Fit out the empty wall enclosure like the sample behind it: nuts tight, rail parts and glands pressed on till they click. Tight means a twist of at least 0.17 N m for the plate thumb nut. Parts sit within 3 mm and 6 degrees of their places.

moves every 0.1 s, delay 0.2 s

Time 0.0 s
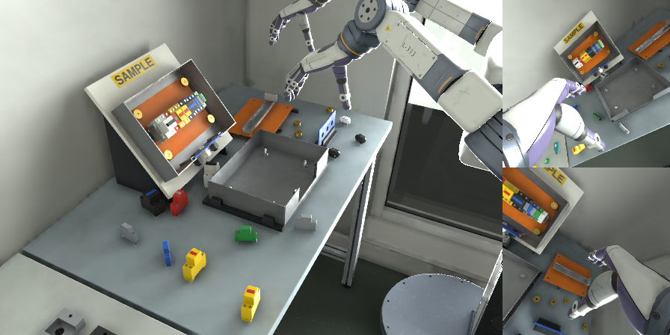C536 R528629576500600500412500548096t515488623i521606624m504606625r487607622l472604602e615604612 L535620478500600500588500453096t515512623i521394624m504394625r487393622l472396602e589592392

hold
R500498500 L500498500
R500494500e500494500 L500493500e500494500
R500487500e500487500 L500487500e500487500
R500481500e500481500 L500481500e500481500
R500476500e500477499 L500476500e501477501
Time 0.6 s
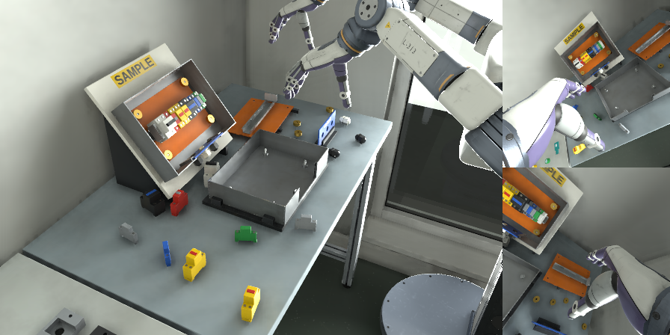C536 R528627576500600500412500547096t515488623i521606624m504606625r487607622l472604602e615603612 L535618478500600500588500453096t515512623i521394624m504394625r487393622l472396602e589591392

R500475500e500477499 L500474500e501476501
R500477500e500478499 L500477500e500478500
R500479500e500479500 L500480500e500479500
R500479500e500479500 L500480500e500479500
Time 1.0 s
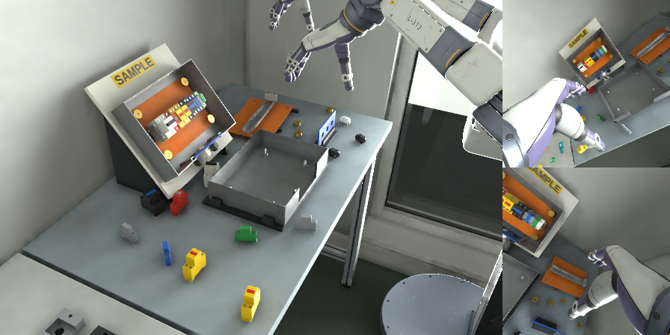C536 R528616576500600500412500547096t515488623i521606624m504606625r487607622l472604602e615592612 L535606478500600500588500453096t515512623i521394624m504394625r487393622l472396602e590579392

R500479500e500479500 L500479500e500479500
R500479500e500479500 L500478500e500479500
R500479500e500479500 L500479500e500479500
R500480500e500479500 L500480500e500479500
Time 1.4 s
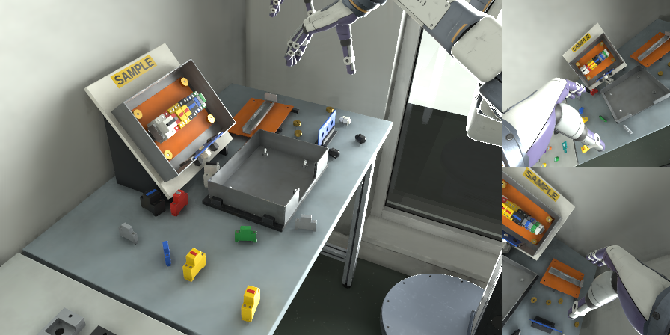C536 R528608576500600500412500547096t515488623i521606624m504606625r487607622l472604602e615585612 L535599478500600500588500453096t515512623i521394624m504394625r487393622l472396602e590573392

R500480500e500480500 L500481500e500480500
R500481500e500481500 L500481500e500481500
R500481500e500481500 L500481500e500481500
R500481500e500481500 L500481500e500481500
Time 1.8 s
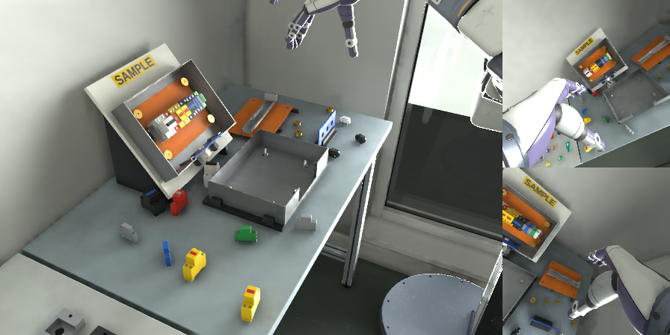C536 R528600576500600500412500547096t515488623i521606624m504606625r487607622l472604602e615576612 L535590478500600500588500453096t515512623i521394624m504394625r487393622l472396602e590564392

R500481500e500481500 L500481500e500481500
R500484500e500482501 L500484500e499483499
R500489500e500486502 L500489500e498486498
hold
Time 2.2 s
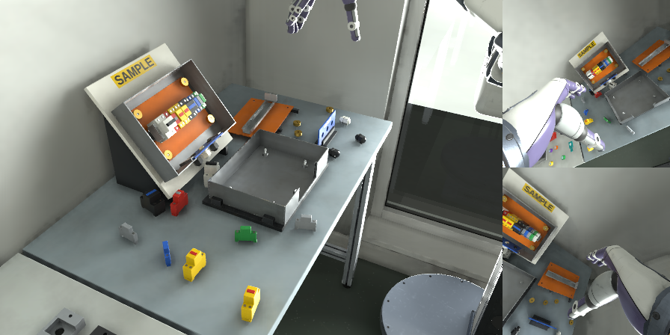C536 R528592576500600500412500547096t515488623i521606624m504606625r487607622l472604602e615568612 L535582478500600500588500453096t515512623i521394624m504394625r487393622l472396602e590556392

L500499500
hold
hold
hold
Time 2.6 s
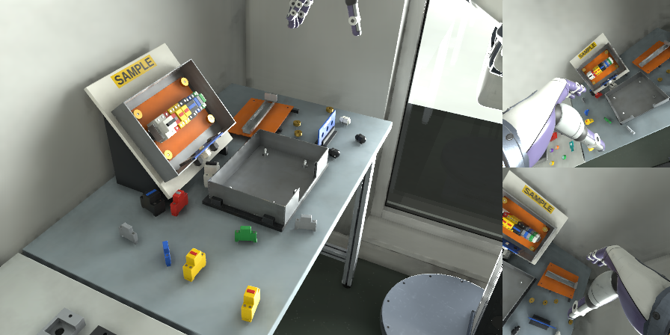C536 R528590576500600500412500548096t515488623i521606624m504606625r487607622l472604602e615565612 L535580478500600500588500453096t515512623i521394624m504394625r487393622l472396602e589552392

B500501501
B500505509
B500511522
B500519536
B501526549
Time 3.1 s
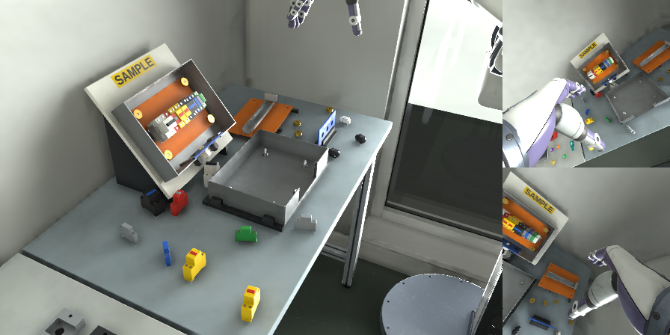C536 R528590574500600500412500547096t515488623i521606624m504606625r487607622l472604602e613565611 L536580476500600500589500454096t515512623i521394624m504394625r487393622l472396602e590552390

B502531559
B503534566
B506536571
B508536572
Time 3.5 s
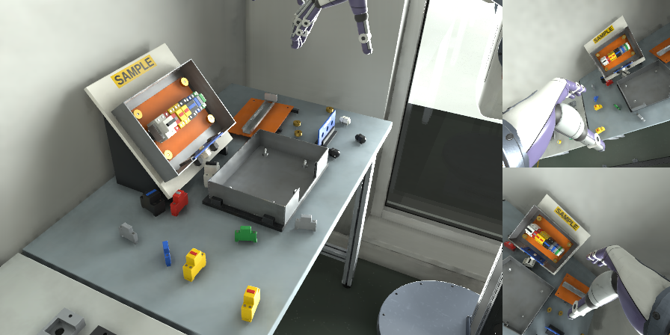C536 R511590539500600500405500531096t515488623i521606624m504606625r487607622l472604602e586565586 L535580444500600500595500469096t515512623i521394624m504394625r487393622l472396602e606552365

B508533569
B509530565
B510525557
B509519545
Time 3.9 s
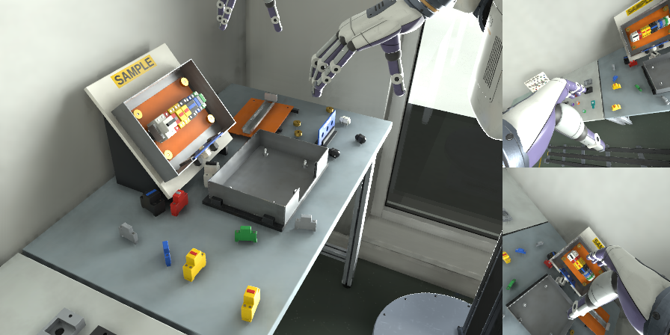C536 R497590492500600500401500510096t515488623i521606624m504606625r487607622l472604602e560565555 L541581404500600500599500490096t515512623i521394624m504394625r487393622l472396602e626552343

B506513531
B503507518
hold
hold
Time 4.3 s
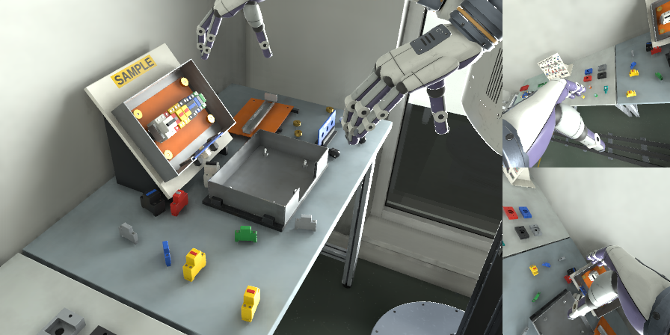C536 R492590464500600501400500498096t515488623i521606624m504606625r487607622l472604602e549565539 L546581383500600501600500502096t515512623i521394624m504394625r487393622l472396602e636552335

hold
hold
hold
hold
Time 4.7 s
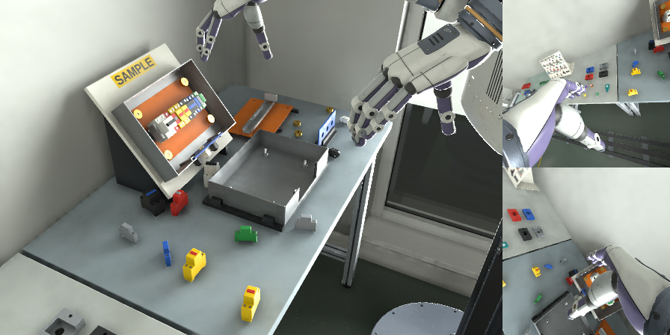C536 R493590465500600500400500498096t515488623i521606624m504606625r487607622l472604602e549565539 L547580384500600500600500503096t515512623i521394624m504394625r487393622l472396602e637552336

hold
hold
hold
hold
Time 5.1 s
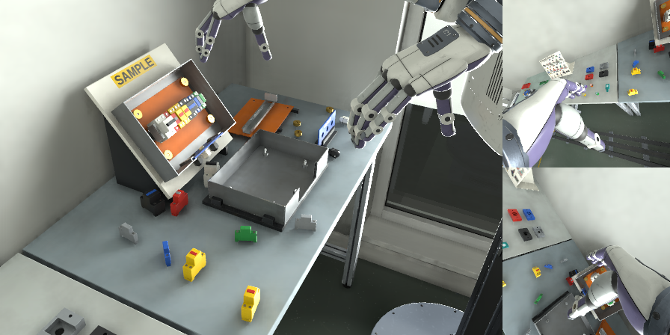C536 R492590464500600500400500497096t515488623i521606624m504606625r487607622l472604602e549565539 L547580383500600500600500503096t515512623i521394624m504394625r487393622l472396602e637552336

hold
R500500499499500500500
R501501497497500499500
R503502494494501497500e500502502
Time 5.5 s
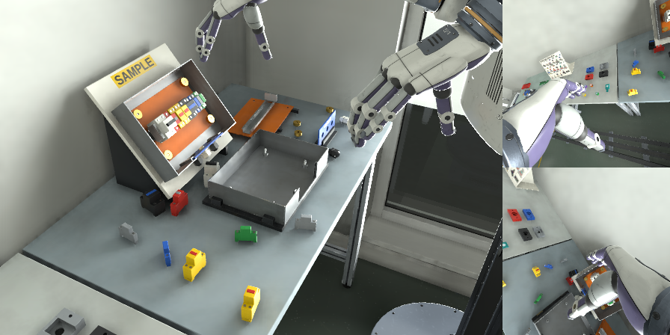C536 R492590464500600500400500497096t515488623i521606624m504606625r487607622l472604602e549565539 L547580383500600500600500503096t515512623i521394624m504394625r487393622l472396602e637552336

R505503491490502496500e501501505
R507503487485502494500e501502508
R510503484481503492500e501504511
R512502482478504490500e500507511
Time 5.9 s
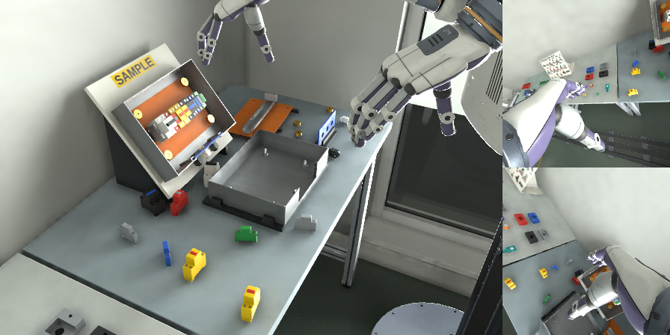C536 R494591462503600491400503499096t515488623i521606624m504606625r487607622l472604602e549566540 L547580383500600500600500503096t515512623i521394624m504394625r487393622l472396602e637552336

R514499479475506488500e501507512
R516495478472507484500e502507514
R519490477469508480500e502507515
R520484478466510477500e503508518
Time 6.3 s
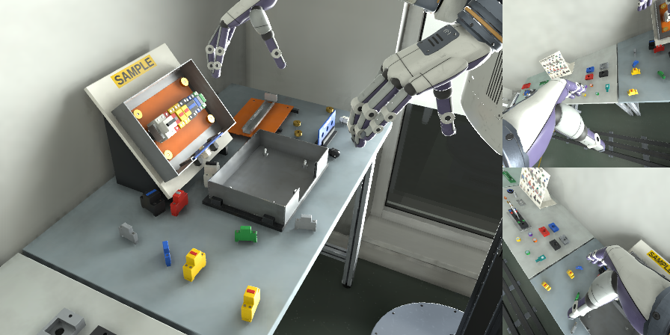C536 R499591453515591460401517502096t515488623i521606624m504606625r487607622l472604602e549568544 L547580383500600500600500503096t515512623i521394624m504394625r487393622l472396602e637552335

R520478481465512473500e503510518
R518472485463514468500e504510519
R515464489461515462500e505510520
R510460496461515458500e506512521
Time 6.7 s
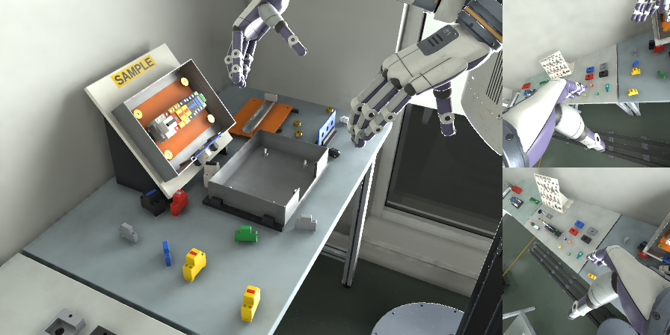C536 R508583442530554421412548500096t515488623i521606624m504606625r487607622l472604602e551571551 L547580383500600500600500503096t515512623i521394624m504394625r487393622l472396602e637552336

R505457504460516453500e507515523
R497456513461515449500e508515523
R489457522460514445500e510513524
R481461530460514442500e510512522
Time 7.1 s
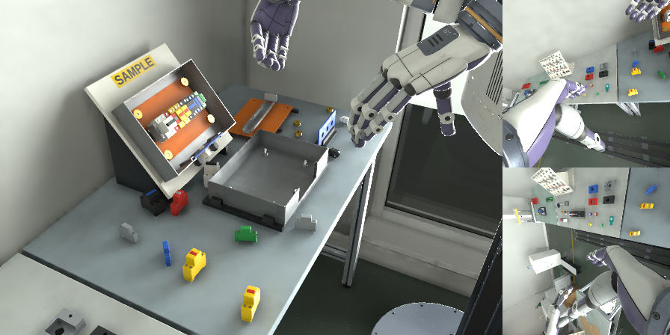C536 R512562439515476404459587472096t515488623i521606624m504606625r487607622l472604602e554577562 L547580383500600500600500503096t515512623i521394624m504394625r487393622l472396602e637552335

R475468537459512440500e511513522
R472474542459510440500e511512520
R470483546458509440500
R469490548457508440500
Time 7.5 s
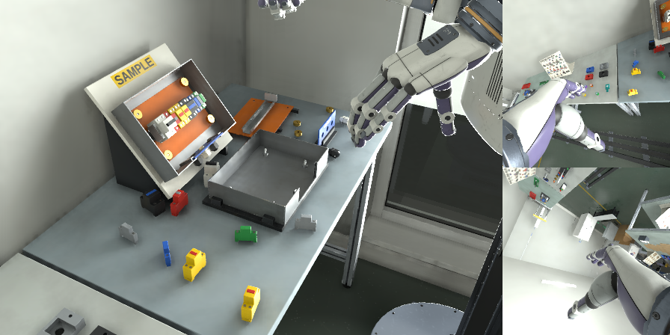C536 R503546451465437430512571431096t515488623i521606624m504606625r487607622l472604602e557580569 L547580383500600500600500503096t515512623i521394624m504394625r487393622l472396602e637552335

R468500549456508441500
R470510549455509443500e511506515
R475520547456510446500e511504514
R481528544457511448500e510503512
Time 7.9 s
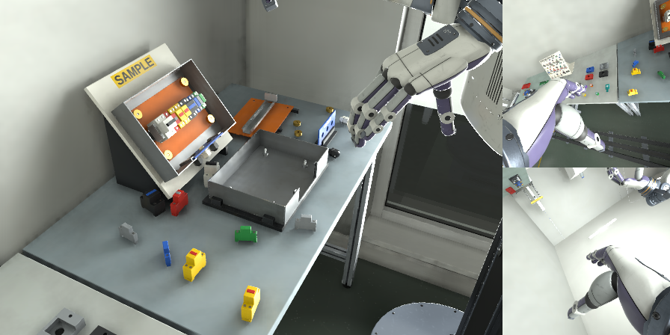C536 R486543476407472477529481406096t515488623i521606624m504606625r487607622l472604602e564584579 L547580383500600500600500503096t515512623i521394624m504394625r487393622l472396602e637552336

R487536541458512450500e511503513
R494541539459514453500e511501512
R501544536461517455500e510503511
R507546532466518459500e509501509
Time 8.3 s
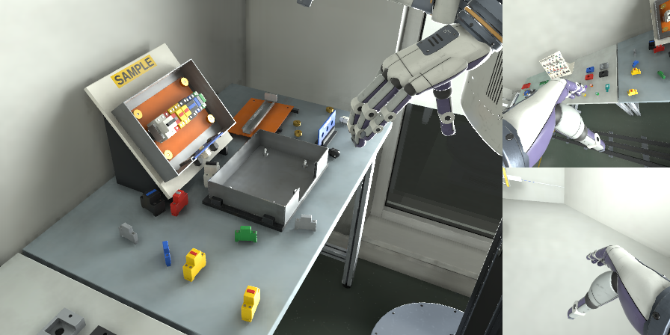C536 R479559495407537491476424439096t515488623i521606624m504606625r487607622l472604602e568585584 L547580383500600500600500503096t515512623i521394624m504394625r487393622l472396602e637552336

R511549531473520462500e509500509
R512551529483521467500e507498507
R514551528491520470500e504496503
R516549527497519472500e502495501
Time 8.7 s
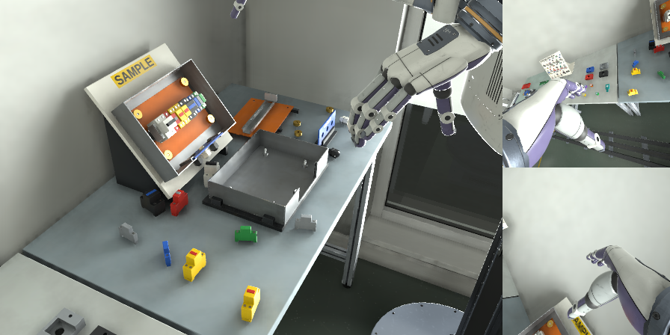C536 R483578507434574485428432483096t515488623i521606624m504606625r487607622l472604602e572586587 L547580383500600500600500503096t515512623i521394624m504394625r487393622l472396602e637552335

R519544527499518475500e502496501
R520538525500517478500e503497503
R521531523501515480500e502494501
R521527520502513482500e501495500
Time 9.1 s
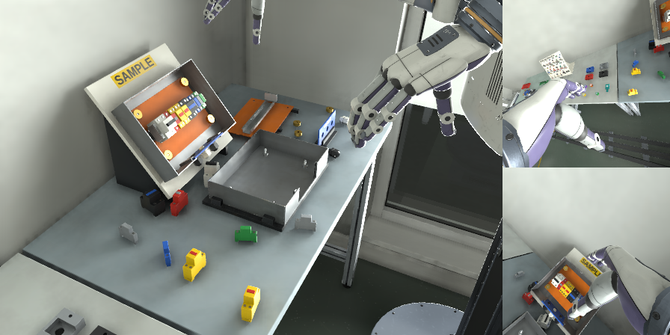C536 R492601520469595492406470516096t515488623i521606624m504606625r487607622l472604602e574584589 L547580383500600500600500503096t515512623i521394624m504394625r487393622l472396602e637552335

R519521517503511485500
R517516513502509488500
R514513510502507491500
R510509508502505493500
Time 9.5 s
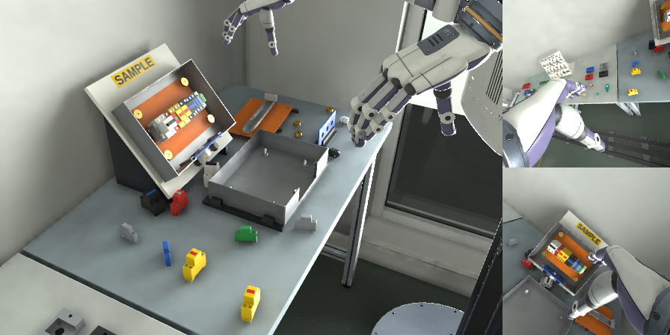C536 R501611528489599497406491532096t515488623i521606624m504606625r487607622l472604602e575583590 L547580383500600500600500503096t515512623i521394624m504394625r487393622l472396602e637552336

R506505505501503496500
hold
hold
R500515515t500502501i500498501m500498500r500498500l500498501e511503509
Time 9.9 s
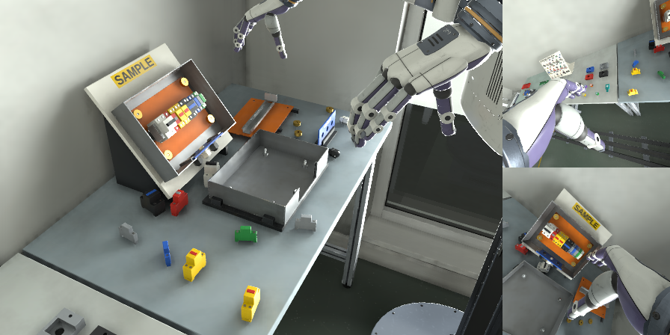C536 R506616531499600500408500539096t515488623i521606624m504606625r487607622l472604602e575584590 L547580383500600500600500503096t515512623i521394624m504394625r487393622l472396602e637552336

R501531529t500512501i500488501m500488500r500488500l500491505
R501539537500500500500t500511501m500488500r500488500
R501539537t500513500i500488500m500488500r500489500l501493503
R501538536t500503500i500499500m500499500r500494500l501495502
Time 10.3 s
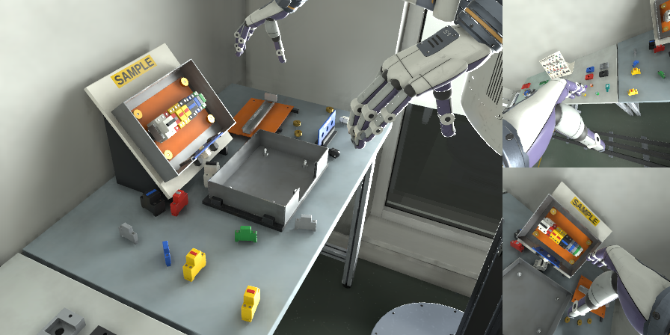C536 R506622537500600500408500539094t515492624i521600626m504602625r488602622l472601604e580586594 L547580383500600500600500503096t515512623i521394624m504394625r487393622l472396602e637552335

R501538534t500515501i500493501m500495500r500494500l500495502
R500538534t500505500i500498500m500499500
R500538535t501516499i500492500m500495500
R501539536t500496499i500499499
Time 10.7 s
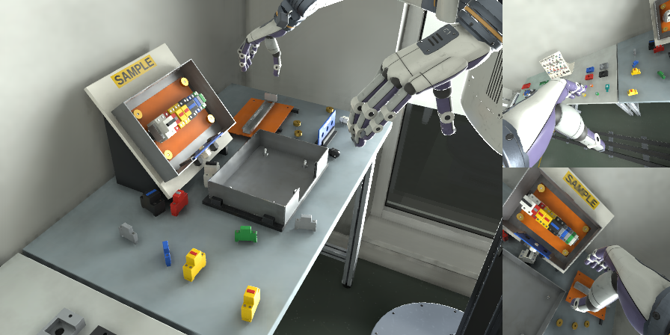C536 R506638553500600500408500539072t515505625i521591626m504593625r488590622l473591609e591591600 L547580383500600500600500503096t515512623i521394624m504394625r487393622l472396602e637552335

R501539537501501500500
R501538535
R500538535i500501500
R500538535e508502503
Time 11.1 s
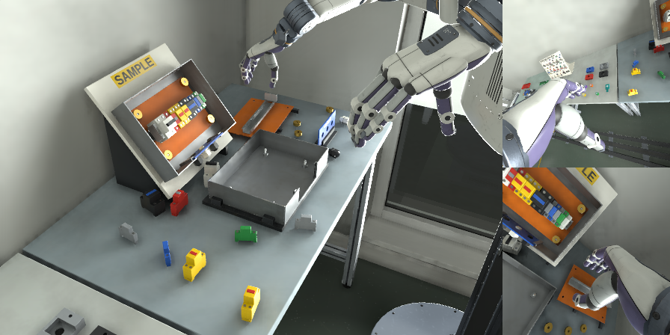C536 R507655568500600500408500540063t515509624i521586625m504588625r488588622l472590609e599595604 L547580383500600500600500503096t515512623i521394624m504394625r487393622l472396602e637552335

R501538535
R501538536500500501500
R501538535
R501538536
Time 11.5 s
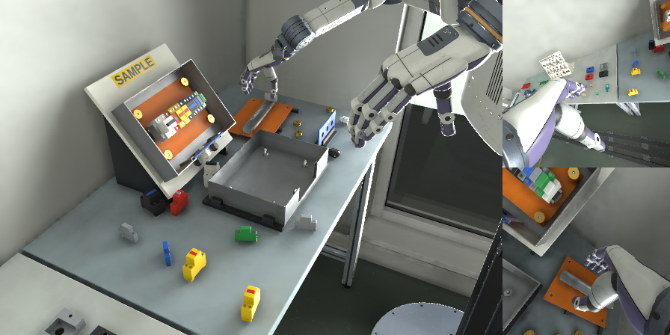C536 R507673584500600501408500540066t515506624i521587625m504588625r488588622l472590609e603597605 L547580383500600500600500503096t515512623i521394624m504394625r487393622l472396602e637552336

R500537534
R500534531
R501529527
R501517516
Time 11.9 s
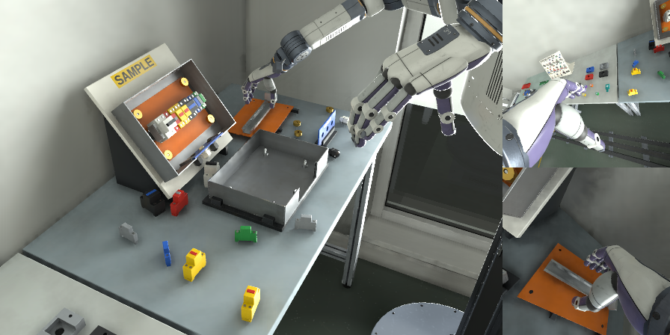C536 R507687598500600501408500539066t515506624i521587625m504588625r488588622l472590609e602600604 L547580383500600500600500503096t515512623i521394624m504394625r487393622l472396602e637552336

hold
hold
hold
hold
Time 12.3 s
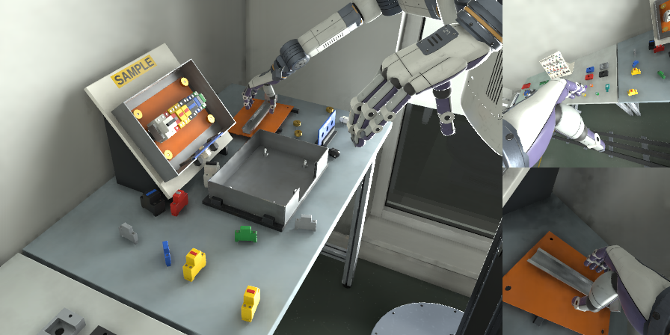C536 R508695605500600501408500539066t515506624i521587625m504588625r488588622l472590609e600603603 L547580383500600500600500503096t515512623i521394624m504394625r487393622l472396602e637552336

R500509500t500507500i500493500m500494500r500494500l500496500 L500500500
R501516499t500513500i500487500m500488500r500488500l500489500
R501515499t500513500i500488500m500488500r500488500l500489500
R500508500t500511500i500488500m500488500r500488500l500490500
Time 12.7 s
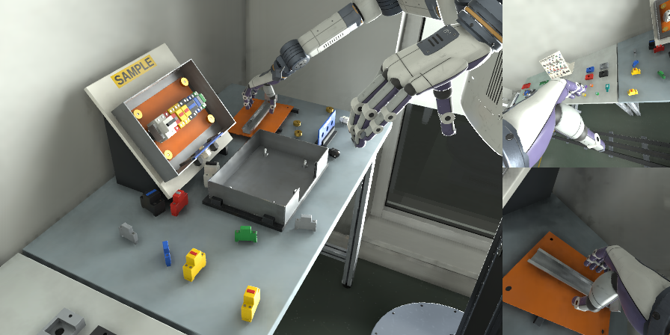C536 R508696605500600501408499540063t515508624i521585625m504586625r488586622l472588610e600604603 L547580383500600500600500503096t515512623i521394624m504394625r487393622l472396602e637552336

R500504500t500509500i500488500m500488500r500488500l500489500
Rt500509500i500496500m500492500r500493500l500489500
Rt500500499m500500499r500499500l500495500
Rt501513496i500495498m500499498r500497499
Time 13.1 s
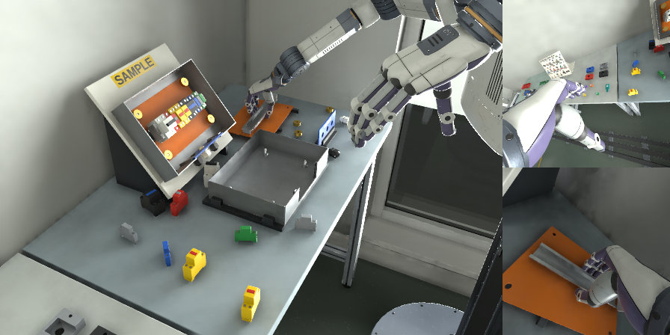C536 R508701605500600501408499540031t515523624i521568626m504569626r487569622l472570610e599606602 L547580383500600500600500503096t515512623i521394624m504394625r487393622l472396602e637552336

Rt502525492i499487496m500495497r500495499
R500497500t503530489i499484495m500492497r500495498
R499486500500496501500t502527491r501494498
R499473500500491501500t502528490i500482495m500491498l500497500
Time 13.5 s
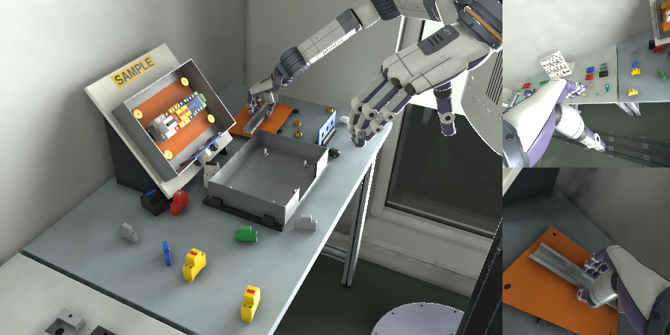C536 R508701605500600501408500539027t515526623i521568625m504568624r487569622l472567610e599606602 L547580383500600500600500503096t515512623i521394624m504394625r487393622l472396602e637552336

R500466500500485500500t501527490i500481494
R501464499500482500500m501493498e510480507
R500464500500481500500t501528490
R500466500500480500500
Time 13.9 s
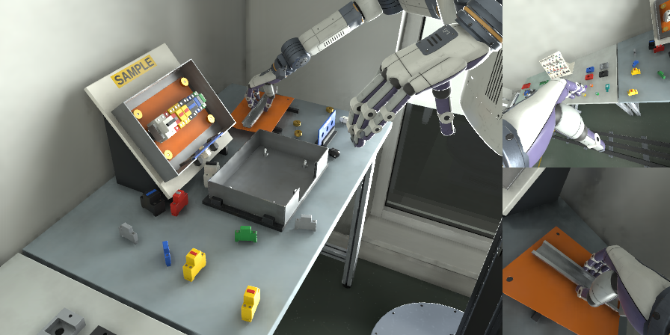C536 R508691605500600501403499525024t517527623i521567625m504566624r488567621l472565610e603599605 L547580383500600500600500503096t515512623i521394624m504394625r487393622l472396602e637552335

R500468500500480500500
R500467499500480500500
R501466496500480500500
R502468491500480500500
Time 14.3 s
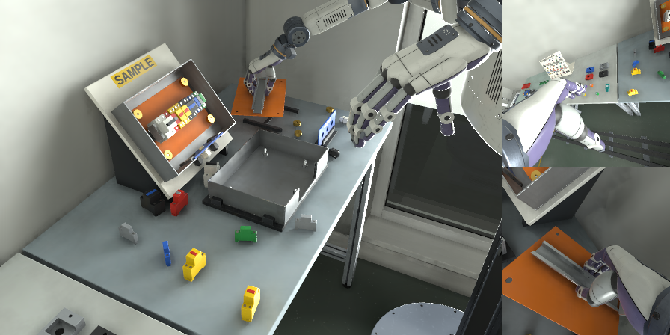C536 R508678605499600500400499496024t517527623i521567625m504566624r488567621l472565610e607595607 L547580383500600500600500503096t515512623i521394624m504394625r487393622l472396602e637552335

R504471486500480500500t500528490i500483495m500494498r500496499
R505474482500480500500
R506480477500480500500
R507485472500480500500
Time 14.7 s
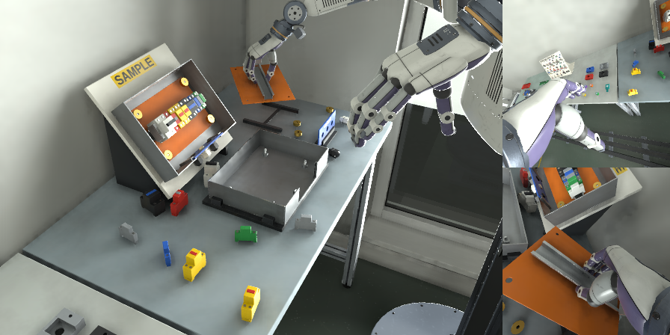C536 R509665600499600500405500468024t516527623i521567625m504566624r488568621l472565610e610593607 L547580383500600500600500503096t515512623i521394624m504394625r487393622l472396602e637552335

R508491470500481500500
R508494470500481500500t500527490
R508497469500481500500
R507498471500482500500
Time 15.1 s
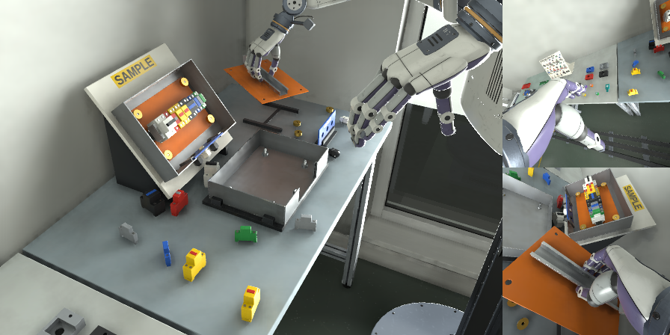C536 R512660590499600500417499445024t516527623i522567625m504566625r488568621l472565610e610593607 L547580383500600500600500503096t515512623i521394624m504394625r487393622l472396602e637552335

R505498482500488500500
R502498494
hold
hold
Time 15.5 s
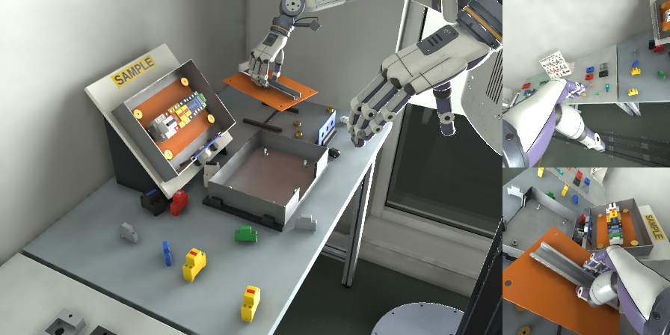C536 R514660579499600500433500426024t515527623i522567625m504566625r488568621l472565610e608594607 L547580383500600500600500503096t515512623i521394624m504394625r487393622l472396602e637552335

R504498487500492500500
R507498474500484500500
R507498468500480500500e489499497
R506498469500481500500
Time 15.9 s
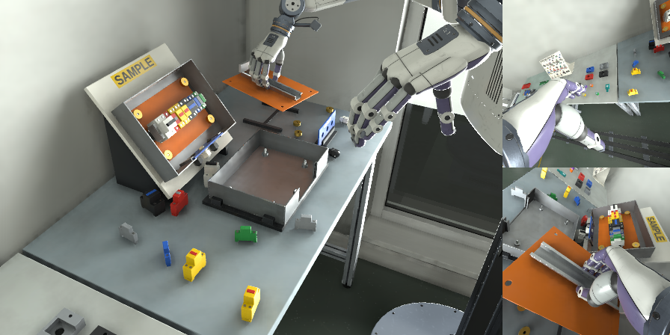C536 R515660576499600500438499421024t515527623i522567625m504566625r488568621l472565610e606594606 L547580383500600500600500503096t515512623i521394624m504394625r487393622l472396602e637552335

R505497469500481500500
R505498468500480499500
R503498468500480500500
R501498468500481500500
